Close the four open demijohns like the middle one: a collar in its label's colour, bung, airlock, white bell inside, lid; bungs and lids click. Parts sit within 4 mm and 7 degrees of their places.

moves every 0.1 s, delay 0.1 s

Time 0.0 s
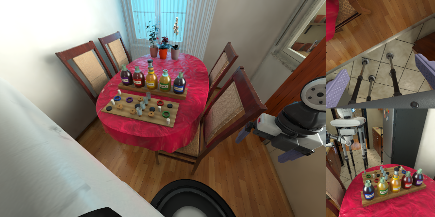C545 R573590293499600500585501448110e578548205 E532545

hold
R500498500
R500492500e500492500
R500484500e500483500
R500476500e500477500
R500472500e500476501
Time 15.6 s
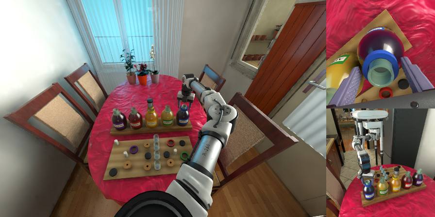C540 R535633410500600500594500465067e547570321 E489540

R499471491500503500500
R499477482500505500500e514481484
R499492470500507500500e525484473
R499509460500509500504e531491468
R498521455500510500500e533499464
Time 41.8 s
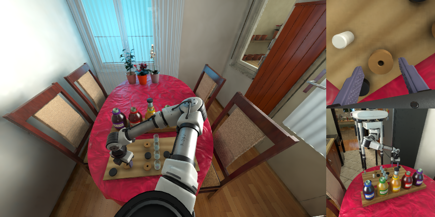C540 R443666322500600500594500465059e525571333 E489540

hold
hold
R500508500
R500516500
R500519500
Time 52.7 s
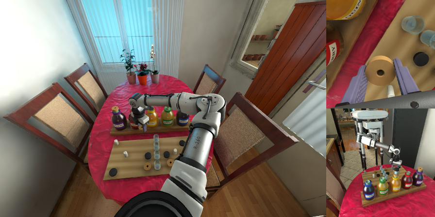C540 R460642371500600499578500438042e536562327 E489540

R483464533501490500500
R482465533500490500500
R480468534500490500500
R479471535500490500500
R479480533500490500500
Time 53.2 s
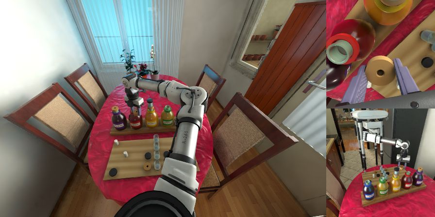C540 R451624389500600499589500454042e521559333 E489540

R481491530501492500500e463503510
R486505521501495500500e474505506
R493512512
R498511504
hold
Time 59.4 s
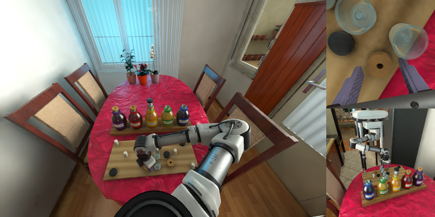C540 R473669320500600500570500429059e557580313 E489540

R500509500
hold
hold
R500499500500500500461
hold
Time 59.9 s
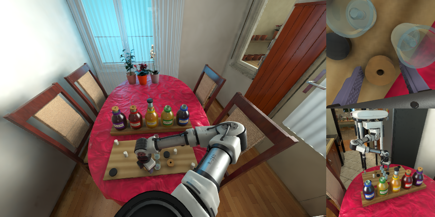C540 R472673320500600500570500429059e557583313 E489540

R500500500
hold
hold
hold
R500498500
R500486500e500488500
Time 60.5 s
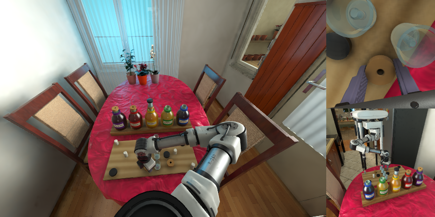C540 R472673320500600500570500429042e557583313 E489540

R500470501
R501455502500497500500
R502447504500495500500e505465490
R504443507500494500500e506462486
R506443511500494500500
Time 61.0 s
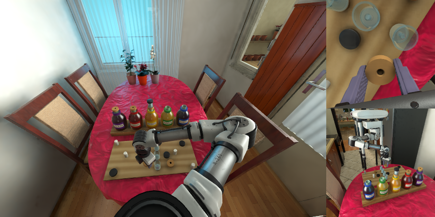C540 R473657321500600500573500431042e559572311 E489540

R510446518500494500500
R514451525499494500500
R519462535499494500500
R523474544500494500500e504493491
R526488550500494499500
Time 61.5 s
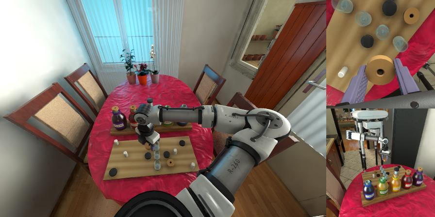C540 R479630332500600500580500440042e563559302 E489540

R527497552500494499500
R525500553500494500500
R524498554501494500500e494506510
R521494554501494500500e489501514
R519490554501494499500
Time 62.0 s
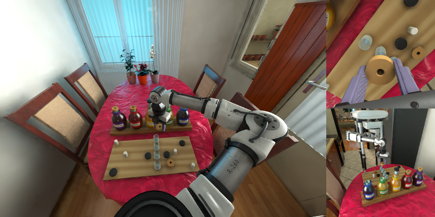C540 R492627359500600499586500449042e563562303 E489540

R516486554500494499500
R514484554500494500500
R512482554501494500500e476499524
R511482554501495500500e472497525
R509489552501495500500e469500526
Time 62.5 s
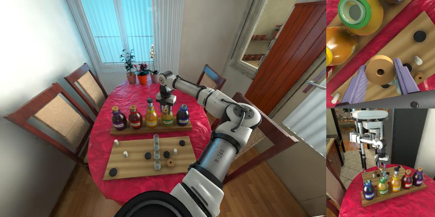C540 R501619390500600499591500459042e550562317 E489540

R508499547501495499500
R506511533501496499500
R503518518
R501514506
R500506502
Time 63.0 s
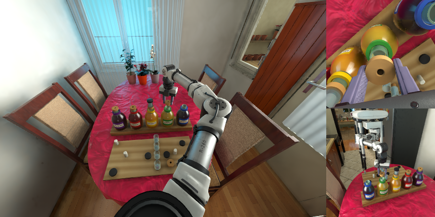C540 R504620407500600500594500465042e541566325 E489540

hold
hold
R500502500
R499504500
R499508500
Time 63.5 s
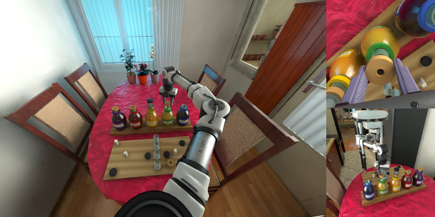C540 R504622407500600500594500465042e541567325 E489540

R499510500
R500511500
R501511500
R500514500
R500515500e500504501
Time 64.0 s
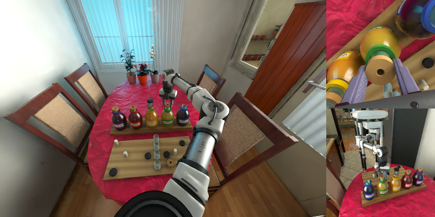C540 R504626408500600501594500465042e541569325 E489540

R500518500
R500519500
hold
R500518500
hold
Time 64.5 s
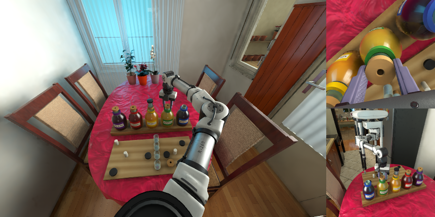C540 R504628408500600501593500464042e541570326 E489540

hold
R500510500
R500503500498499500513
R500501500
hold
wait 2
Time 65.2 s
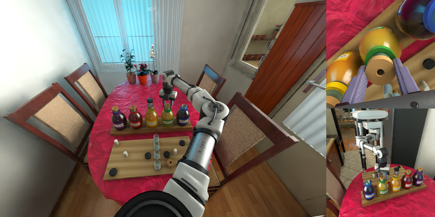C540 R504628408500600500594500465045e541569325 E489540

R500500500500500500500
R500497500
R500486499
R499474498e499485498
R499468493e502481495
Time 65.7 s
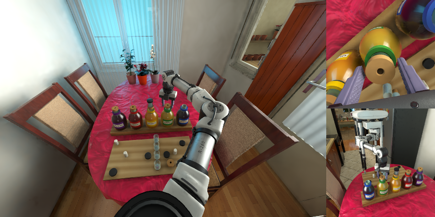C540 R504626407500600500594500465055e541569325 E489540

R499470486e508482490
R500485475e518489485
R500502464500500500504e527496479
R502516457e532504475
R502523453e533507472
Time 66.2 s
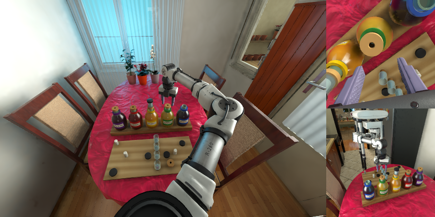C540 R504616397500600500594500465055e548562319 E489540

R502527452e530507472
R502528452e527507472
R502529453e525508472
R503530453
R503531453
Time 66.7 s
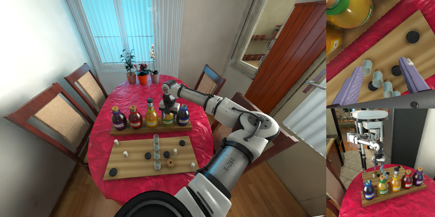C540 R505629372500600501594500465059e563565304 E489540

R503531454
R502531454e516508474
R502531455
R503532455
R503533456
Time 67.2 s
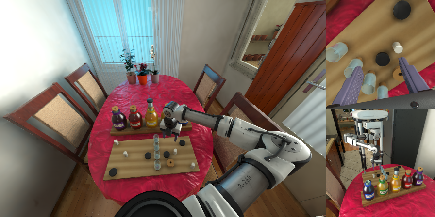C540 R506645348500600500594500465059e573571290 E489540

R502535457
R502534461500500499500e508514480
R502530471e505509487
R502523482
R500513492
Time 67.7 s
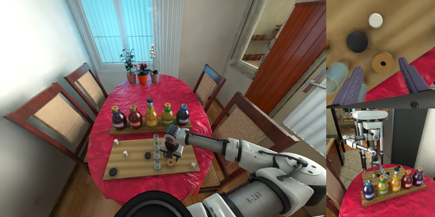C540 R507662327500600501594500465059e578577278 E489540

R500505497
hold
hold
hold
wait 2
R501500501
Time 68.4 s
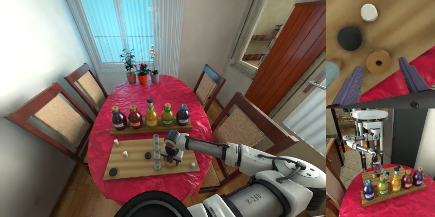C540 R507665325500600500594500465059e579579277 E489540

hold
hold
hold
R498509500
R497517500
R498519501
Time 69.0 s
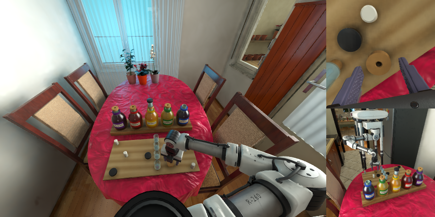C540 R507666325500600500594500465059e578580278 E489540

R499516500
R500509500
hold
hold
R500500500500500500461
hold
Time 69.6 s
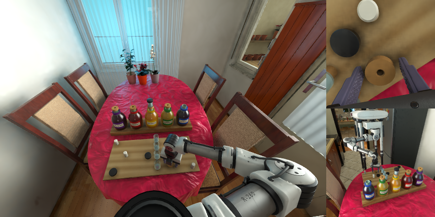C540 R506673325500600500594500465059e578585279 E489540

hold
hold
hold
hold
R500498501
R502489505
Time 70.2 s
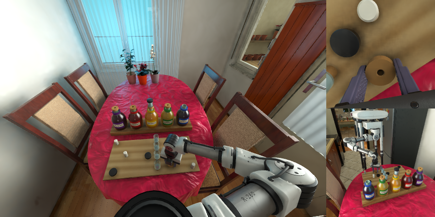C540 R506673325500600500594500465043e578585279 E489540

R505478511
R510470521
R515466531e499478503
R518466537e496478508
R518468539
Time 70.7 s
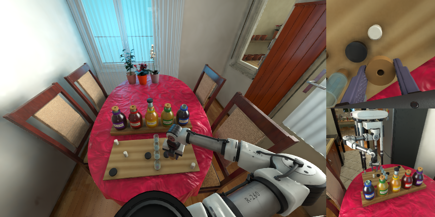C540 R510662334500600500594500465043e578578279 E489540

R518469539
R519470540500500500500
R519470540
R519471540e492489515
R519472541500500500500e490489518
